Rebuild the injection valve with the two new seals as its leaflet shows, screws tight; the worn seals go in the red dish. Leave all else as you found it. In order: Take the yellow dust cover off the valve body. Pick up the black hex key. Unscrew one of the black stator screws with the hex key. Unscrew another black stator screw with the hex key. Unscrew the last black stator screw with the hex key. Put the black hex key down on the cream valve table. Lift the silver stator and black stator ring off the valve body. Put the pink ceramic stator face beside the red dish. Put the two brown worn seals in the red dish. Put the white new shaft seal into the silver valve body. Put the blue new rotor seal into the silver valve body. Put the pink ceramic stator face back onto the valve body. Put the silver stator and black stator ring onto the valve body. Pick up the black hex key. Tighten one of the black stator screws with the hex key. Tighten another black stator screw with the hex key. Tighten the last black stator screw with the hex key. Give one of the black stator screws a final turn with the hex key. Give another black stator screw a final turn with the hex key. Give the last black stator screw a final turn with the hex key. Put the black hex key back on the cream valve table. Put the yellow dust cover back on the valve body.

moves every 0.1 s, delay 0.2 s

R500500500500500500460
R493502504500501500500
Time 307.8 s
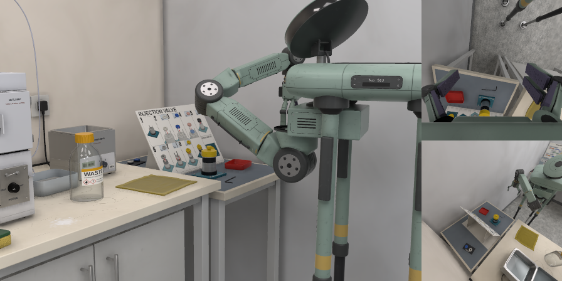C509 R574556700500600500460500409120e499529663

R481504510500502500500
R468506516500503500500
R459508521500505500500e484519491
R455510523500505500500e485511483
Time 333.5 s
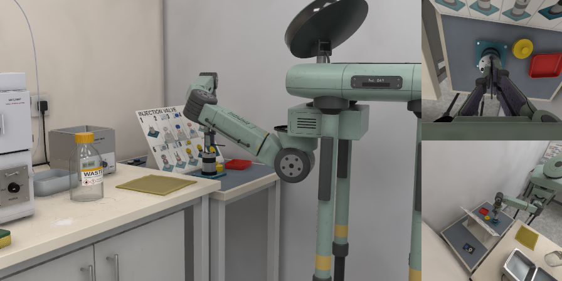C509 R498580746500600499540501591003e491536658

R497500508500446500500e503501507
R496500507500445500500e502503507
R495500506501445500500e503498505
R495499504500450501500
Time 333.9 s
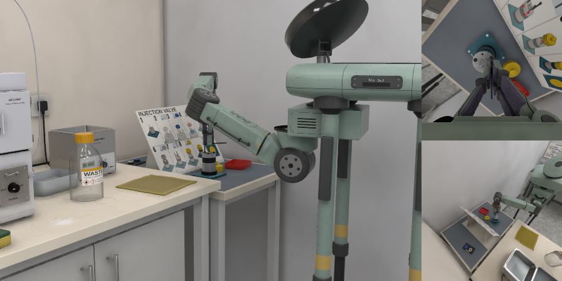C509 R497580750500600500453500588003e493536662

R497497502500470501500
R499495501500495500500
R503495498500524500500
R505498495500546500500
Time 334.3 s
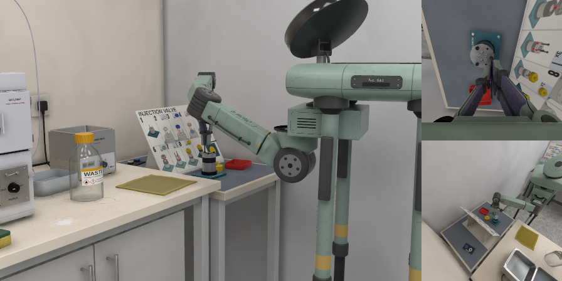C509 R496580752500600500413500550003e495534662

R505500493500557500500
R504501492500558500500
R503500492500558500500
R501500492499558500500
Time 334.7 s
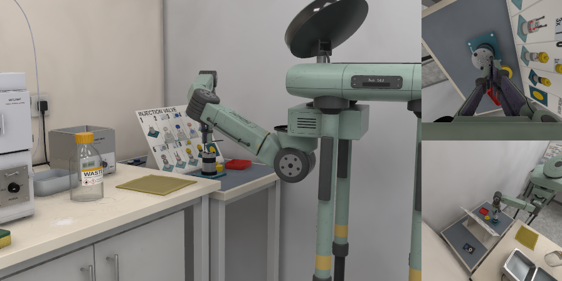C509 R497579750500600500454500589003e493536661

R499500492499557500500
R497501492500558500500
R495500492500558500500
R494500494500558500500
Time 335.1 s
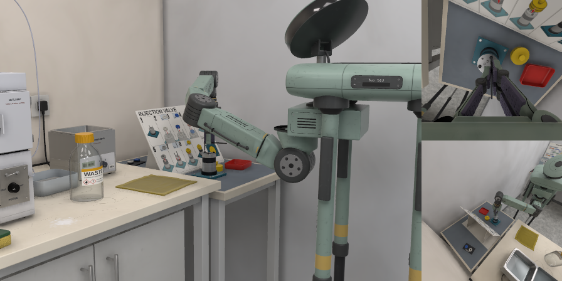C509 R498579746500600500537500593003e490540659

R493500496500558500500
R492500497500558500500
R491500499500558500500
R491500501500559500500
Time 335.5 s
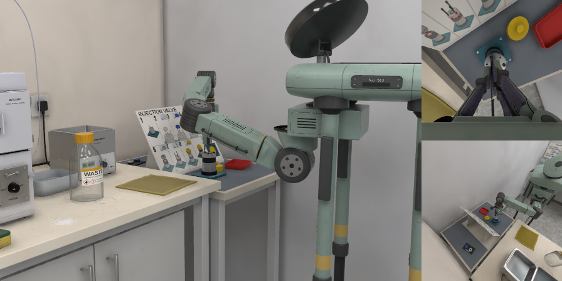C509 R495579744500600500595500532003e487544657

R493501503500558500500e502497502
R493500504500559501500e503494502
R494499505500558501500e503499505
R495500507500557500500
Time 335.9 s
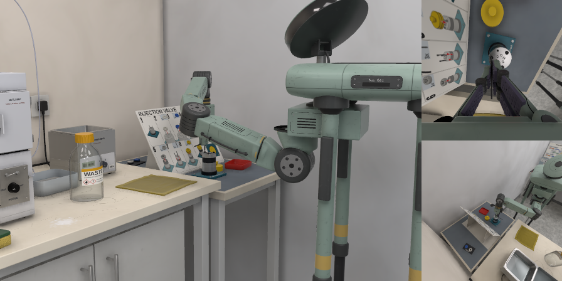C509 R491579744500600500579500439003e487545658

R496500508500558500500
R499500509500560500500e504499508
R501500509500559501500e505495507
R502500508500558501500e505497507
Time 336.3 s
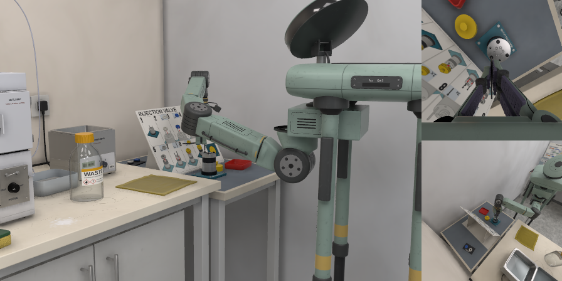C509 R489579747500600500517500401003e488547661

R503500507500558500500
R504500507500555500500
R504500504500540500500
R503500502500523500500
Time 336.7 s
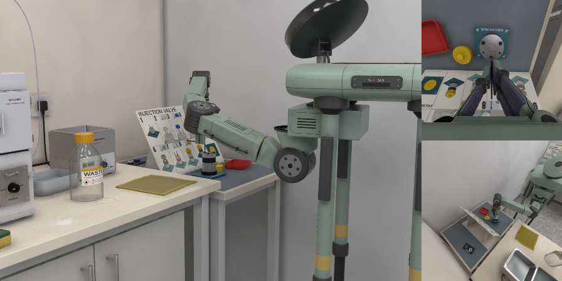C509 R490579751500600500428500431003e491546665

R502500501500510500500
hold
R500500500
hold
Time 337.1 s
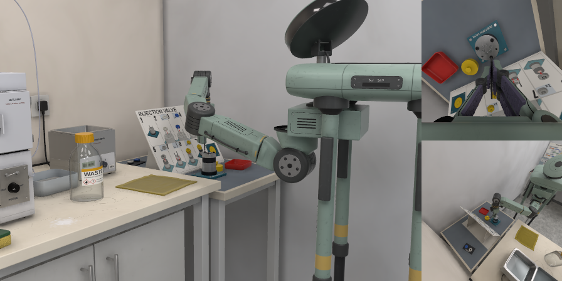C509 R492579752500600500410500457003e491547666

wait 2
R499502500
R499504500
R500505500
hold
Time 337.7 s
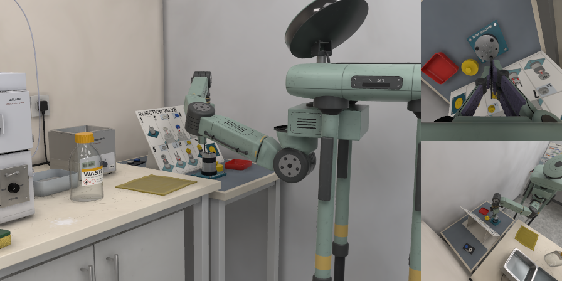C509 R491579752500600500410500457003e491547666

hold
hold
R497500497500478500500
R495499495500455500500
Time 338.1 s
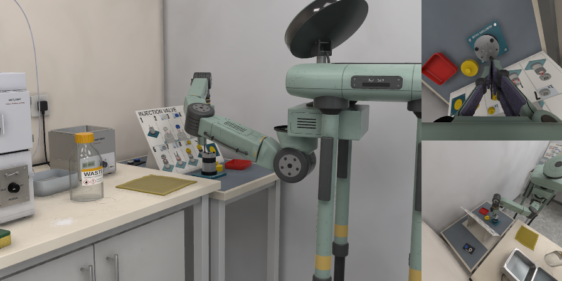C509 R491580752500600500410500457003e490548666

R495499493500446500500
R496499492500444500500
R498499492500445500500
R500499492500446500500
